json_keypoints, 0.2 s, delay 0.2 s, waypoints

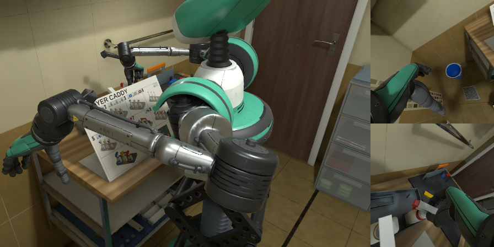R 522 -362 183, 0 0 -100, 13 -99 0, 14, tips 15 32 124, 24 60 125, 7 63 125, -10 42 56, -22 42 51. L 301 438 335, -1 0 -100, -100 0 1, 96, tips 15 12 123, 21 -106 124, 4 -106 125, -12 -107 122, -28 -104 102. Base. Camera -162 834 797, 27 -81 -52, -94 -34 4
{"right": {"points": [521.9, -362.2, 303.0, 519.2, -345.0, 183.0, 523.9, -379.2, 183.0], "thumb": [15.2, 32.1, 123.9], "index": [23.8, 60.5, 125.1], "middle": [6.6, 62.7, 125.2], "ring": [-9.7, 42.4, 56.3], "little": [-21.8, 41.7, 51.2]}, "left": {"points": [302.3, 437.7, 454.9, 243.4, 438.0, 335.3, 359.4, 437.7, 334.5], "thumb": [15.1, 12.0, 123.1], "index": [21.1, -105.7, 124.2], "middle": [4.0, -106.2, 125.3], "ring": [-12.5, -106.9, 121.5], "little": [-28.1, -104.4, 102.2]}, "base": [0.0, 0.0, 0.000]}

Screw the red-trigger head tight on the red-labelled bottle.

{"right": {"points": [522.1, -361.8, 302.3, 520.1, -352.1, 182.3, 521.9, -372.9, 182.4], "thumb": [18.4, 58.4, 113.4], "index": [21.7, 48.3, 120.8], "middle": [5.6, 48.6, 119.1], "ring": [-9.9, 41.8, 56.4], "little": [-21.2, 40.8, 51.9]}, "left": {"points": [301.5, 438.0, 455.2, 243.4, 437.9, 335.2, 359.4, 438.0, 335.2]}, "base": [0.3, 0.2, 0.000]}
